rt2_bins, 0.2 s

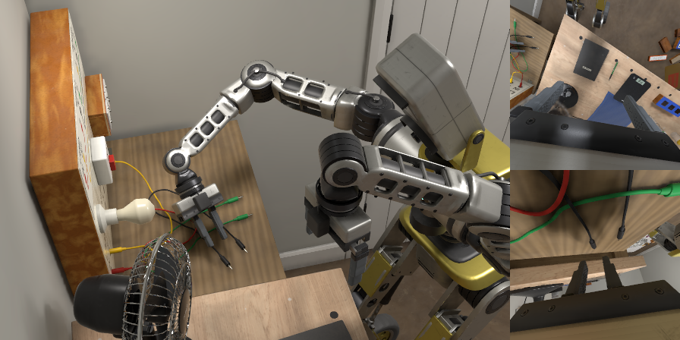R 458 -263 62, -8 75 -66, -99 -10 0, 28. L 437 162 472, 0 0 -100, 0 100 0, 110. Base. Camera 870 705 1367, -33 -61 -72, -87 50 -2

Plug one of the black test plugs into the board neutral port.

0 128 132 121 128 128 128 189 128 128 128 128 128 128 0 128 128 128
